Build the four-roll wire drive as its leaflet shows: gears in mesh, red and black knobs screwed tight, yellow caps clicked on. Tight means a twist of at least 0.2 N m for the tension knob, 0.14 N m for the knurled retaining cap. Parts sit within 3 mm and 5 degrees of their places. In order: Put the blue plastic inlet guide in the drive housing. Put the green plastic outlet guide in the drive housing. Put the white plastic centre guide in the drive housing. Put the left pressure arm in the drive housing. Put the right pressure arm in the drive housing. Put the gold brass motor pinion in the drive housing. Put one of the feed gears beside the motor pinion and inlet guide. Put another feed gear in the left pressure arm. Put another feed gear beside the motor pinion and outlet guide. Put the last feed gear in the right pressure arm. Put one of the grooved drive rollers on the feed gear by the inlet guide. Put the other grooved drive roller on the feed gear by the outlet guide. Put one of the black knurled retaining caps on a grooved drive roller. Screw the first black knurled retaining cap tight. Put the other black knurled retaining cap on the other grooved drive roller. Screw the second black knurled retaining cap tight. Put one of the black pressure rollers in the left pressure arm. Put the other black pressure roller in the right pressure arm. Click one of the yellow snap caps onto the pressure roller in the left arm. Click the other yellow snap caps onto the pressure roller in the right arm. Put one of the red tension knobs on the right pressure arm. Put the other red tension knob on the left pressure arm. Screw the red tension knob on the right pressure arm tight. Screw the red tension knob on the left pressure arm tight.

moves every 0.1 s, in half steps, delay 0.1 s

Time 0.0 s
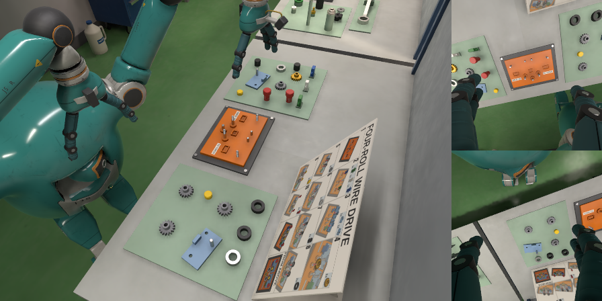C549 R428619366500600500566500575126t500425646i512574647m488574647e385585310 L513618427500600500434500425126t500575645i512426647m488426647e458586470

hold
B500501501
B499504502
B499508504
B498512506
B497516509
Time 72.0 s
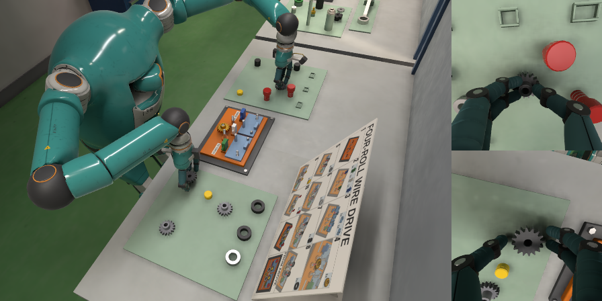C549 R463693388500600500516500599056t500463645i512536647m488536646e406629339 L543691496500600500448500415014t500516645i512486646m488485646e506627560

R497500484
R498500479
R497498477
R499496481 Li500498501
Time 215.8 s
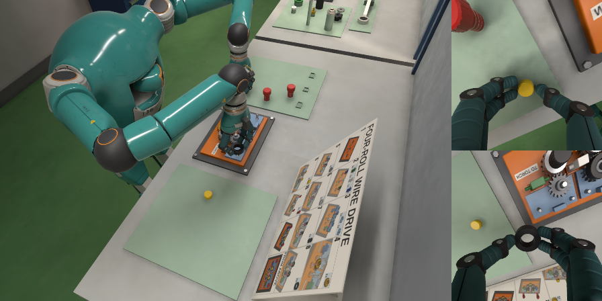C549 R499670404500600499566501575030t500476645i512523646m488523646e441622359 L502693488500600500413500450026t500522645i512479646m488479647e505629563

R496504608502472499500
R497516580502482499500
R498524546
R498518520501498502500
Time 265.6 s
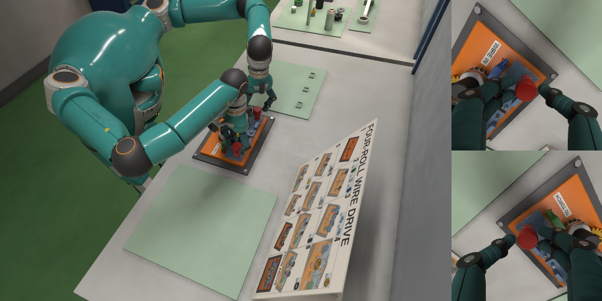C549 R500680407500600500424500566032t500474646i512524646m488524646e443632360 L517681448500600500587500550033t500526645i512476646m488476646e514626522

R501500502500390500500e499496498 L500500500499390498500
R500500500499390498500 L498500501500390500500
R500500500499396498500 L498498501500396500500
R500498500500436500500 L500498500502436499500
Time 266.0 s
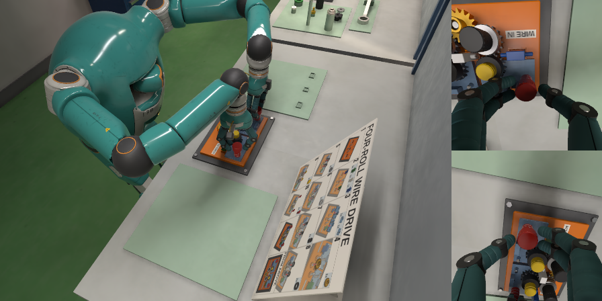C549 R500680407500600500400500501032t500474646i512524646m488524646e443632360 L516681448500600500534500594033t500526645i512476646m488476646e514626523

R500500500500478500500 L500500500500478500500
R500500500500496500500 L500500500500496500500
hold
hold
R500500500500502500500t500505500i500496500m500496500 L500502500500502500500t500496500i500504500m500504500
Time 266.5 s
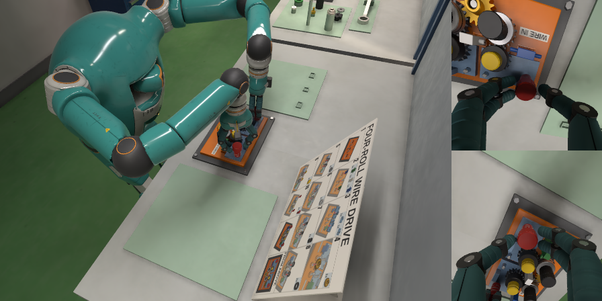C549 R500680407500600500400500490032t500474646i512524646m488524646e443632360 L516681448500600501524499597033t500526645i512476646m488476646e514625522

R500500500500504500500t500506500m500495500 L500502500500504500500t500495500m500505500
R500500500500504500500t500506500i500496500 L500500500500504500500t500495500i500505500e499492498
R500500500500512500500t500503500i500496500m500495500 L500500500500512500500t500495500i500505500m500505500
R500500500500552500500t500500499i500496500m500499500 L500498500498552501500t500499500i500505500m500505500
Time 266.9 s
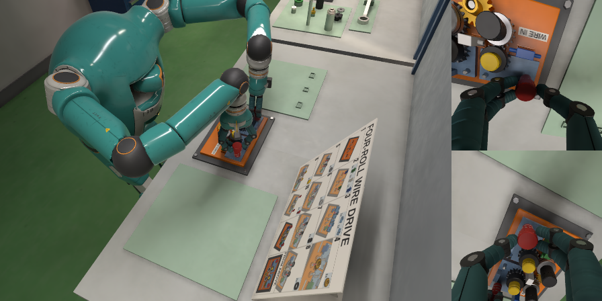C549 R500680407500600500400500495024t500479646i512520646m488520647e443632360 L517681448500600501528499596024t500521646i512480647m488480647e514624522

R500502500500594500500i500495500e499496498 L500500500498594501500i500501500m500501500
R499502498500612500500t500513496i500494498m500492497 L502500499500612500500t500488495i500508497m500507497
R499500498500616500500t500522491i500488495m500485494 L502500499501616502500t500477490i500515494m500515494
R500500500502616499500t500530486i500481492m500478491 L502500499501616502500t500471486i500521491m500521491
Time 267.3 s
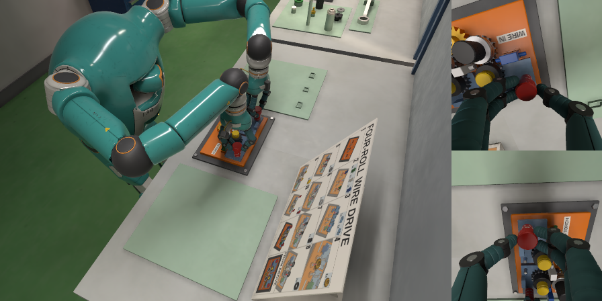C549 R500680407500600499419500558022t500480645i512518646m488519646e443632360 L517681448500600500582500558021t500520645i512482647m488482646e514626522

R500500500503616501500i500480492m500477491 L499500498500616500500i500521491
R500498500503616501500e500494500 L499500498500618500500i500522491m500522491
R501498502500618500500 L499500498499618503500
R501498502500618500500 L497498499499616503500m500521491
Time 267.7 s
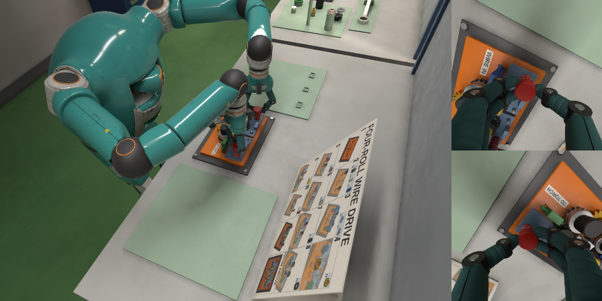C549 R499680407500600500493500600020t500482645i512518646m488519646e443631360 L517681447500600501596500474019t500518645i512482646m488482646e514627522

R501498502500618500500 L497498499498616501500
R501498502500616500500 L497500499500618500500e499496498
R501498502500618500500 L498500501500618500500
R503500501502618499500 L498500501501616502500
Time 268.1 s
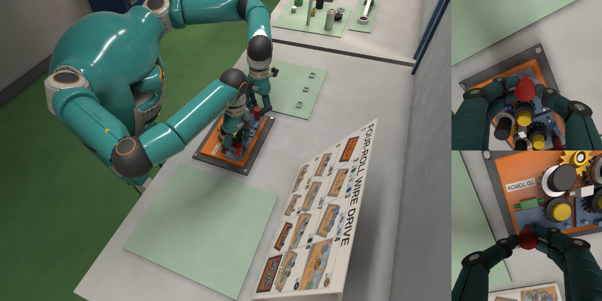C549 R499680407500600500572501569020t500482645i512518646m488519646e443632360 L517681447500600500541500409019t500519645i512482646m488482646e514627522

R503498501502618499500e499496498 L498498501501618502500
R502498499500618500500 L498500501499618503500
R502498499500616500500 L499500503499616503500
R502498499500616500500 L499500503500618500500
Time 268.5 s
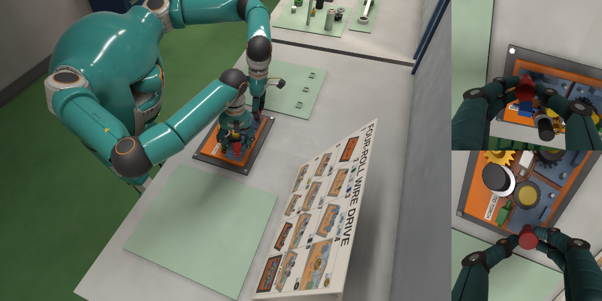C549 R499680408500600500599500488020t500481645i512517646m488519646e443632360 L516681447500600500456500410019t500519645i512482646m488482646e514629522

R502500499500616500500e500496500 L499500503500618500500
R502500499500618500500 L499500503501618502500
R502498499500618500500 L501500502501616502500
R501498497500618500500 L501500502501616502500
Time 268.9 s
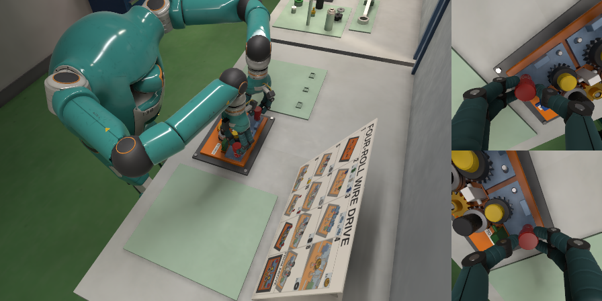C549 R499680408500600500554500416020t500481645i512518646m488519646e443632360 L516681447500600500403500477019t500519645i512482646m488482646e514629522

R501500497500612500500 L501500502501612502500e499496503
R501500497500584500500 L501500502499584503500
R501498497500554500500 L501500502498552501500
R499498498501540502500 L501498502500538500500
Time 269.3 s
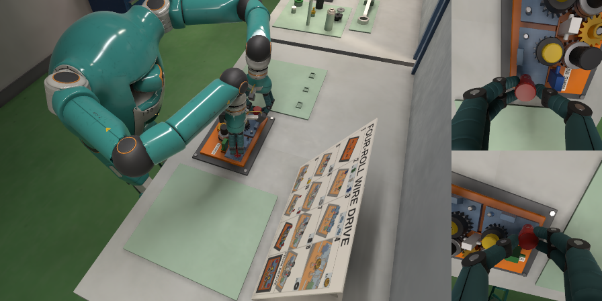C549 R500680408500600500486500401020t500481645i512517646m488519646e443632360 L516681448500600500411500546019t500519645i512482646m488482646e514629523

R499498498500536500500 L503498501502536499500
R499498498500536500500e497494497 L502500499501536502500
R499498498500536500500 L500500500500536500500
R499500498500536500500 L501500502500536500500
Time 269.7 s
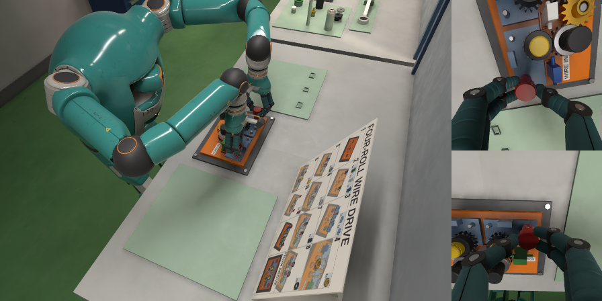C549 R500680408500600500460500409020t500481645i512517646m488519646e443631360 L516681448500600500427500568019t500519645i512482646m488482646e514629522

R499500498500534500500 L503498501500532500500
R499498498500520500500 L502498499501520502500
hold
hold
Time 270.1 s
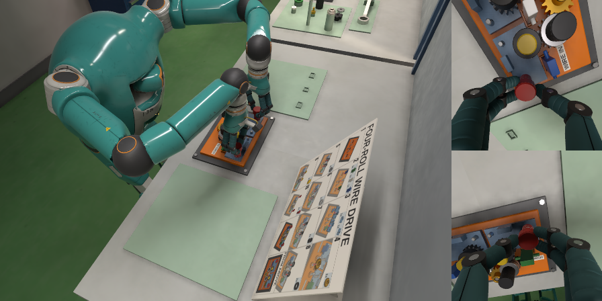C549 R500680408500600499443500418020t500481645i512517646m488519646e443632360 L516681448500600500442500581019t500519645i512482646m488482646e514630522

Rt500521491i500485494m500483494 Lt500479491i500517494m500516494
R499498498500498500500t500507497i500495498m500494498 L500500500500496500500t500493497i500506498m500506498
R499500498500496500500t500499500i500501500m500501500 L500500500500494500500t500501500i500499500m500499500
R499500498500488500500t500498500i500502500m500502500 L500500500502488499500t500502500i500498500m500498500
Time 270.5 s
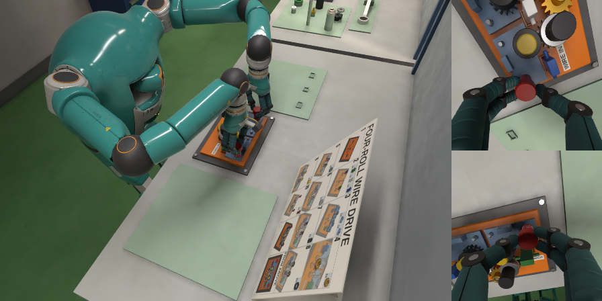C549 R500680408500600499444500417022t500479645i512518646m488520647e443632360 L516681448500600500440500580022t500520645i512481646m488481646e514630522

R498500501500448500500t500498500i500503500m500503500 L500500500502448499500t500503500i500497500m500497500
R498500501500406500500t500497500i500504500m500504500 L500500500499406498500t500503500i500496500m500496500
R498500501500386500500e499496498 L499500498499386498500m500497500
R498500501500382500500 L499500498502382499500
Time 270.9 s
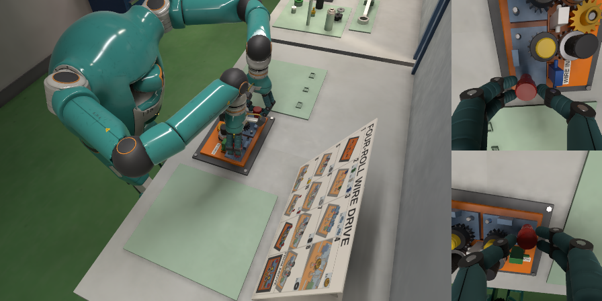C549 R500680408500600500500500400030t500476646i512522646m488523647e443631360 L516681448500600500405500533029t500524645i512477647m488477646e514629522

R500500500500382500500i500502500 L499500498502384499500t500501500m500499500
R500500500500382500500t500499500 L499498498499384498500t500501500i500499500m500499500e500490500
R499500498500382500500 L500500500499382498500t500501500
R499498498499382498500i500501500e497496499 L500498500501380497500t500501500m500499500
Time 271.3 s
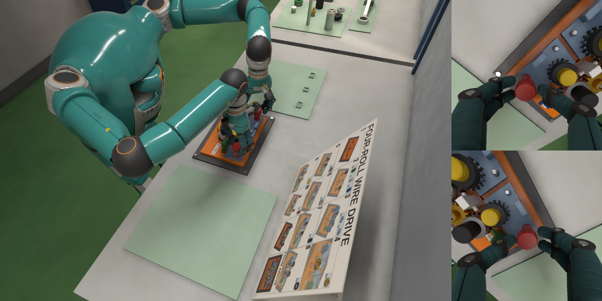C549 R499681408500600500578500437032t500475646i512524646m488524647e443632360 L516681447500600500415500448032t500525645i512476647m488476646e514628522

R499498498499384498500 L502500499501382497500
R500500500500382500500 L501500497499382498500
R500504500500382500500 L502502499500382500500
R502500499500390500500 L502498499500390500500
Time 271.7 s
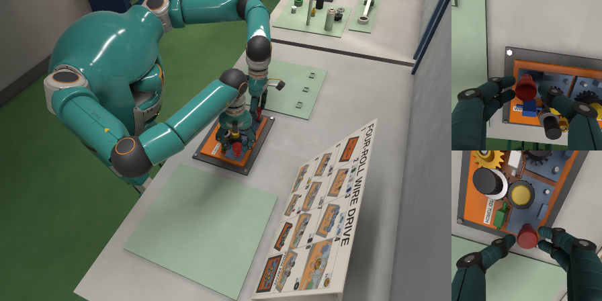C549 R499681407500600500598500520032t500475646i512524646m488524647e443632360 L516681447500600500487500401033t500525645i512476647m488476646e514628522

R499498498500432500500 L500498500500432500500
R500500500500474500500 L500500500500476500500
R500500500e499492498
hold
